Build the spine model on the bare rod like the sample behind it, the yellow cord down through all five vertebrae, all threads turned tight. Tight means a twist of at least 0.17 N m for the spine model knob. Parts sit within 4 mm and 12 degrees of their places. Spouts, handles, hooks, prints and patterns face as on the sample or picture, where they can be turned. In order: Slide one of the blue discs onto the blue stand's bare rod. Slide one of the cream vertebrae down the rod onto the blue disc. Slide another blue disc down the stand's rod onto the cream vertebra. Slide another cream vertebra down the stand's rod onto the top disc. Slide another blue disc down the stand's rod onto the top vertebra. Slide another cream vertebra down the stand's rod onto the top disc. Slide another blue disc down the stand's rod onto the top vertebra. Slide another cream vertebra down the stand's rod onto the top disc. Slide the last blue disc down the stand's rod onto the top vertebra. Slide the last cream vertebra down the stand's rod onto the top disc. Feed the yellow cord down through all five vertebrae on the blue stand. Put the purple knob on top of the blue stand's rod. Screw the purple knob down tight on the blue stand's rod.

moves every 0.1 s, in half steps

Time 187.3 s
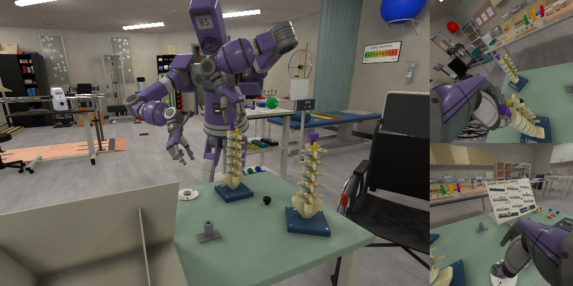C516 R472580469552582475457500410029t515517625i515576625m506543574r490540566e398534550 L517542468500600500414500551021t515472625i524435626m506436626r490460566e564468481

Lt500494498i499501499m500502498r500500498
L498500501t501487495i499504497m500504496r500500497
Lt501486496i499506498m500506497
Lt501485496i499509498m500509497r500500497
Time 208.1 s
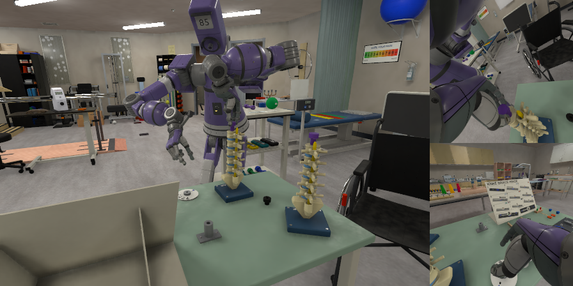C516 R472580468552582475457500410029t515517625i515576625m506543574r490540566e398533549 L517542468499600500444499417020t517470624i524435625m506436625r490457556e566484477

L500498503500538497500
Lt498485495m500505498
hold
hold
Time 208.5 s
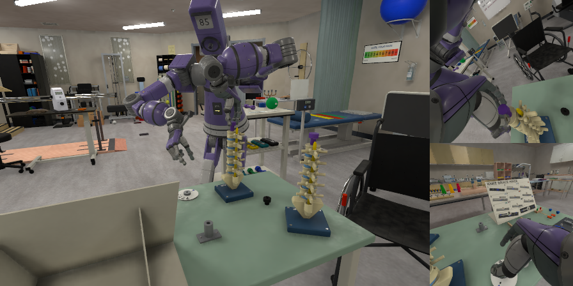C516 R472580469552582476457500410029t515517625i515576625m506543574r490540566e398533550 L517542468499600500436499423020t517470624i524435625m506436625r490457556e564481477

Lt499490497i499504499m500503499
Lt500498500i500501500m500501500
L500500503t500501500i500499500m500499500
Lt500501500i500499500m500499500
Lt500501500i500498500m500498500
Lt500502500i500497500m500497500
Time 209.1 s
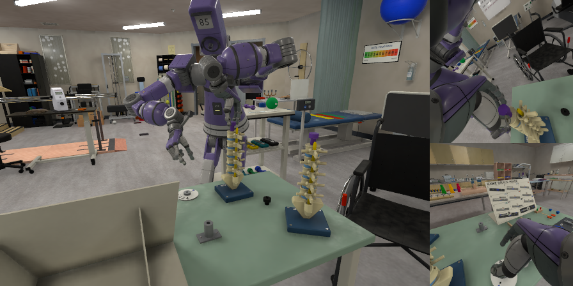C516 R472580469552582475457500410029t515517625i515576625m506543574r490540566e398533550 L516542469499600500436500423024t517473624i524434625m506434625r490457556e564481477

Lt499504500i500496500m500496500
Li500498500
Lm500498500r500501502
Lt499502500i500499500m500498500r500501505
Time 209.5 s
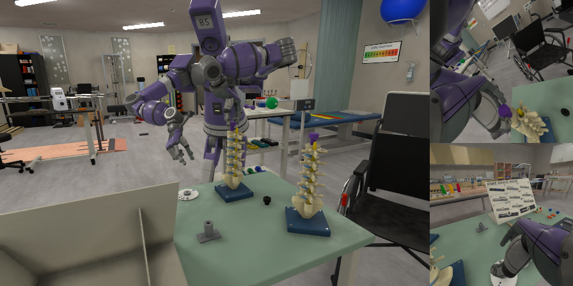C516 R472580469552582475457500410029t515517625i515576625m506543574r490540566e398533550 L516542469500600500436500423031t517476624i524430625m506430625r490458556e564481476

Lt499501500r500501505
Lt499501500r500501506
L500500500500492500500r500501505
L500500500500468500500r500501504
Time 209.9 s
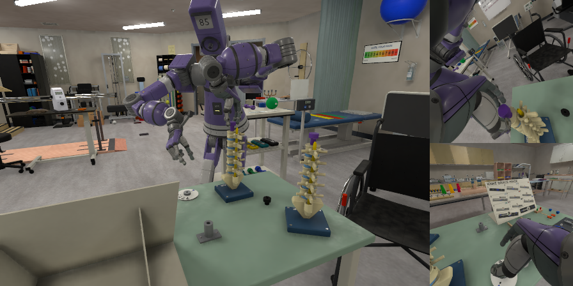C516 R472580469552582475457500410029t515517625i515576625m506543574r490540566e398533550 L516542469500600500437500422033t516477624i524429625m506429625r490459563e564482476

L500500500500440500500e525502505
L502500499500416500500t499500500r500500501
L502500499500398500500e562504518
L502498499500392500500
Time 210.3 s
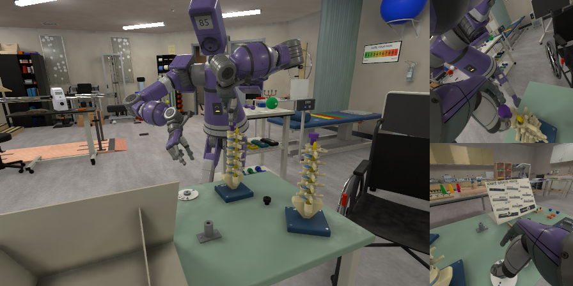C516 R472580469552582475457500410029t515517625i515576625m506543574r490540566e398533549 L517542469500600500489500401033t515477624i524429625m506429625r490460566e572483478

L500500500500392500500e580502532
L501500502500392503500
L500498500500390503500e588502548
L501500502500392500500
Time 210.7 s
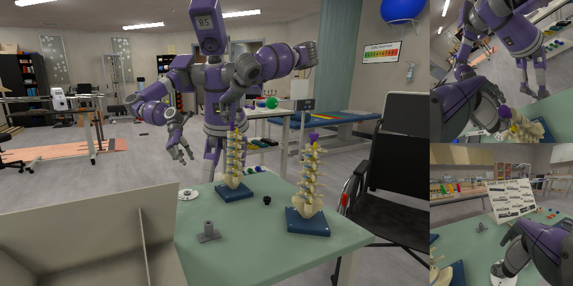C516 R472580469552582475457500410029t515517625i515576625m506543574r490540566e398533549 L517542468500600500562500422033t515477624i524429625m506429625r490460566e589483486

L500500500500390500500
L501502502500392503500e573506558
Re501506502 L500498500500394503500
L498498501500402503500
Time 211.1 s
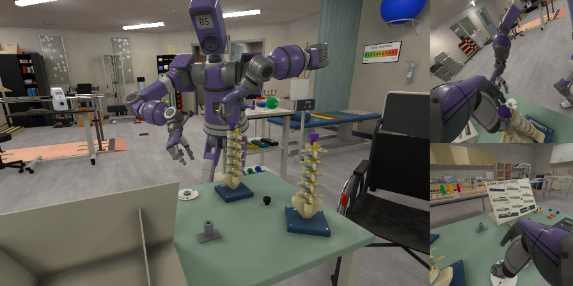C516 R472580468552582475457500410029t515517625i515576625m506543574r490540566e398533550 L517542468500600500599500489033t515477624i524429625m506429625r490460566e604484498

L498500501500412500500
L498496501500414500500e522514520
Re498500501 L498500501500416500500e511524507
Re500502500 L500502500500414500500e500526494
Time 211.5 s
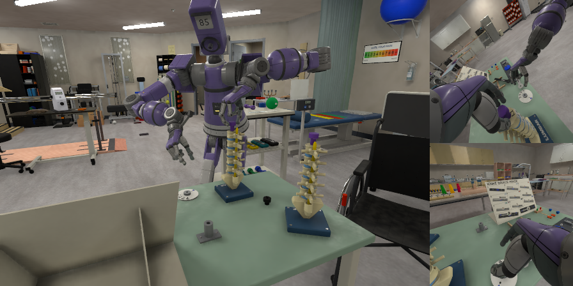C516 R472580469552582475457500410029t515517625i515576625m506543574r490540566e398534550 L517542469501600500587499549033t515477624i524429625m506429625r490460566e609487503

L500500497498406501500
L500500497498398501500e459496458
L499498498498392501500
L499500498501390502500
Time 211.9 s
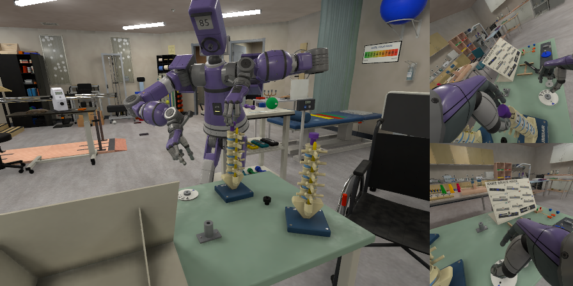C516 R472580469552582476457500410029t515517625i515576625m506543574r490540566e398534550 L517543469500600500535500594033t515477624i524429625m506429625r490460566e601487495

L497498497500388500500e388452427
L499502498502388499500
L499500498500388497500e383452450
Re500506500 L500504503503392497500e386434471
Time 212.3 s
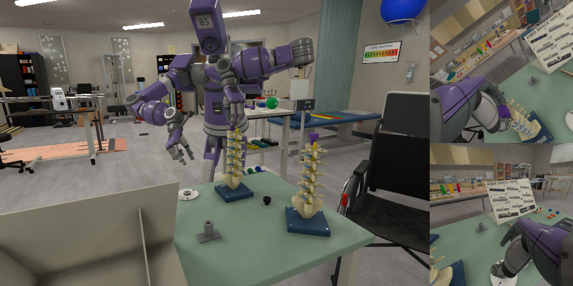C516 R472580469552582476457500410029t515517625i515576625m506543574r490540566e398534550 L516543469498600500458499591033t515477624i524429625m506429625r490460566e579480482

L500498500500404497500e403432488
L502496499500422497500e432450497
L503500500500454497500
hold
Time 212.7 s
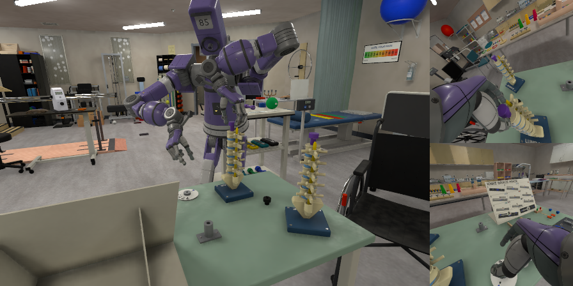C516 R472580469552582476457500410029t515517625i515576625m506543574r490540566e398534550 L516542469500600500417500555033t515477624i524429625m506429625r490460566e565469480

hold
hold
Lt500498500i500501500m500501500
Lt500495500i500504500m500504500
hold
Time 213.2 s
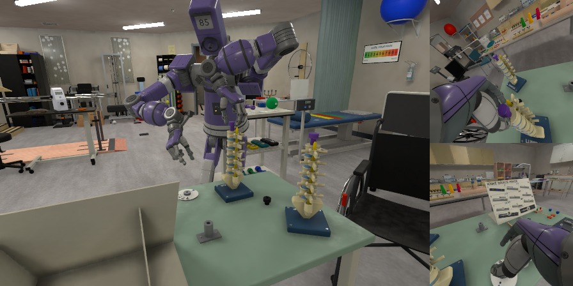C516 R472580469552582475457500410029t515517625i515576625m506543574r490540566e398534550 L517542469500600500416500555030t515475624i524431625m506430625r490460566e565469480

Lt500496500i500504500m500504500
Lt500496500i500504500m500504500
Lm500504500
Lt500501500i499499500m500504500
Lt501487496i498506498m500505498r500500499
Lt503471489i498514496m500512495r500500497
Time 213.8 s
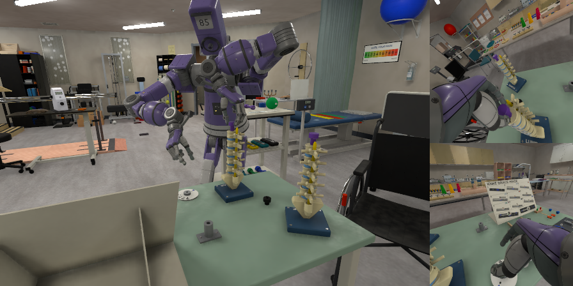C516 R472580469552582475457500410029t515517625i515576625m506543574r490540566e398534550 L517542469500600500416500555020t515470624i523435625m506436625r490460565e565469480

Lt504467486i498517495m500514493
Lt503472489i498514496m500512494r500500497
Lt503472489i498515495m499514494r500500497
L499498498t503471488
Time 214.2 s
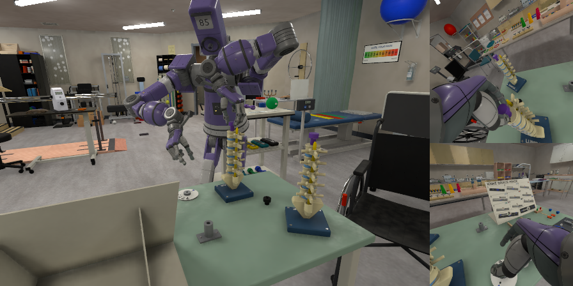C516 R472580469552582475457500410029t515517625i515576625m506543574r490540566e398534550 L517542469500600500416500555018t515469624i524435625m506436625r490460561e564469480

Lt503470487i497516494m499515493r500500497
L500498500500502500500t504469487
L500500500500524500500r500499497
L500500500500552500500t504468486i498517494m500516492
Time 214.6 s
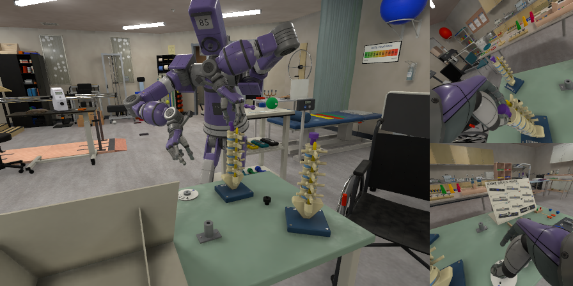C516 R472580469552582475457500410029t515517625i515576625m506543574r490540566e398534550 L517542469500600500423501564018t515469624i523435625m505436625r490459558e565469481

L500498500501580502500t504467485r500499498e561496519
L502498499501600502500i498518494r500499499
L499498498500612500500t505464483i497519493m499518491r500499499e603518538
L499498498498614501500t506461480i497520492m499519490r500499499
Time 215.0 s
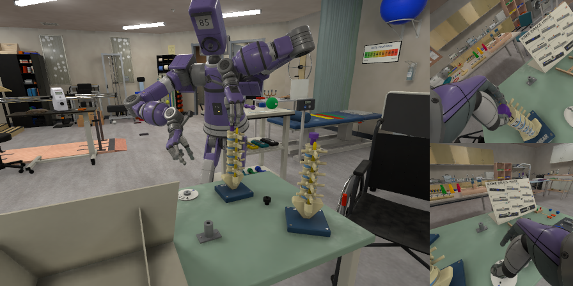C516 R472580469552582475457500410029t515517625i515576625m506543574r490540566e398534550 L517543469500600500484500599018t515469624i524436625m505436625r490458556e582471486

L499498498500612500500
L499498498500612500500
L499498498497606500500
L497498500498600501500
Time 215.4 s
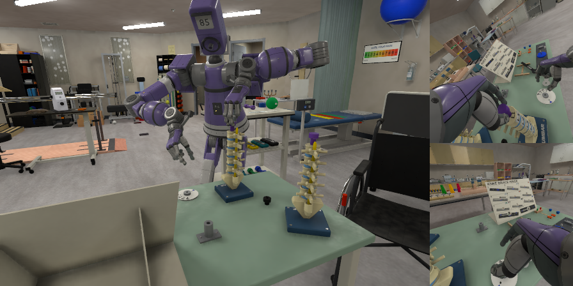C516 R472580469552582475457500410029t515517625i515576625m506543574r490540566e398534550 L517543469500600500557500582017t516469624i525436625m505437625r490457556e604482498

L497498500500596500500
L497498500500592500500
L496498501500590500500
Re502500499 L496498501500588500500e490516485
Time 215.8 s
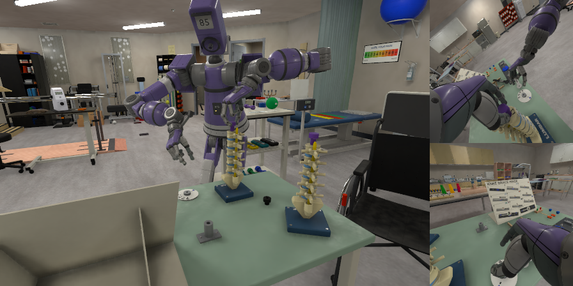C516 R472580468552582475457500410029t515517625i515576625m506543574r490540566e398534550 L517543468501600500595499530017t518469624i525436625m505437625r490457556e609487503

L496498501501590502500t502462481m501518491e479524473
L495498504501596502500
L494498505500606500500
L495498507502614499500t498462481i496521492
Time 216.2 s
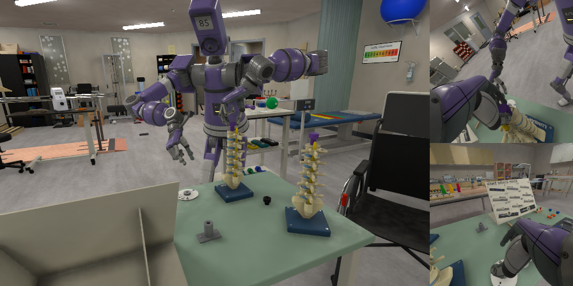C516 R472580468552582475457500410029t515517625i515576625m506543574r490540566e398535550 L517543468500600499593500462017t520469624i525435625m507438625r490457556e603490495

L497498508502616499500
L498498507502608499500e421494444
L499498508502590499500
L501498507503564497500
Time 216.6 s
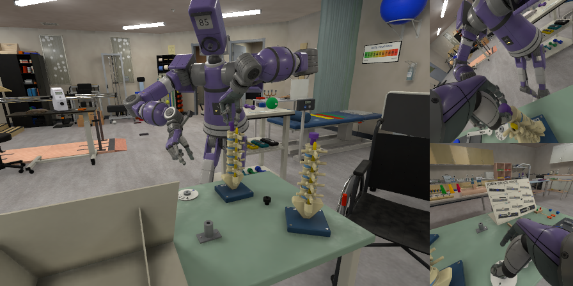C516 R471580468552582475457500410029t515517625i515576625m506543574r490540566e398534550 L516543468499600499548499412017t522469624i525435625m506439625r490457556e588489484

L501498507503536497500t495462481
hold
Lt491462481m499515491
hold
Lt496478492i498512497m500508496
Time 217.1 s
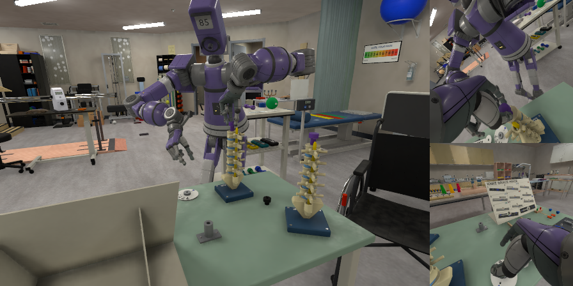C516 R472580468552582475457500410029t515517625i515576625m506543574r490540566e398534550 L516543468499600499541499409016t524469624i524435625m506439625r490457556e584490482

Lt500498500i500501500m501501500
Lt500501500i500499500m501499500
Lt499501500i501499500m501498500
Lt499501500i500498500m500497500
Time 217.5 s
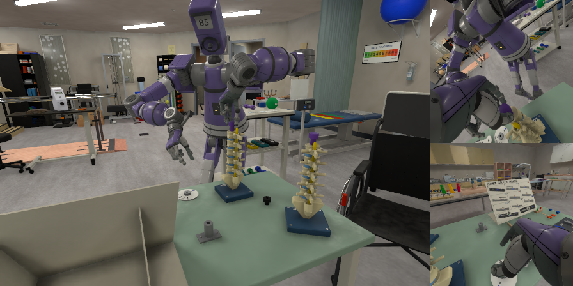C516 R471580469552582475457500410029t515517625i515576625m506543574r490540566e398534550 L516542468499600499540499408020t525471624i524433625m506439625r490457556e584490482

Lt499502500i500498500m500496500
Lt496508500i500492500m500489500r500501503
Lt493512500i500489500m500483500r500501505
Lt493509500i500493500m500488500r500501505
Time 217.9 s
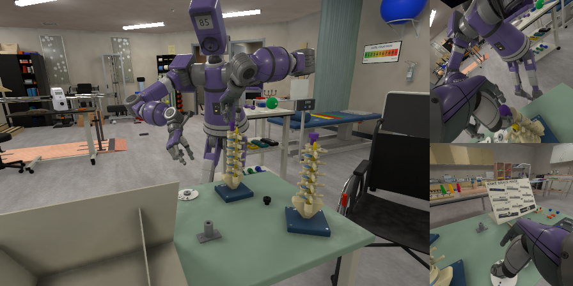C516 R472580469552582475457500410029t515517625i515576625m506543574r490540566e398534550 L517542468499600500540500408037t521478624i524425626m506428625r490458558e584490482

Li499498500m500496500r500501506
Lt497501500r500501505
Lr500501504
hold
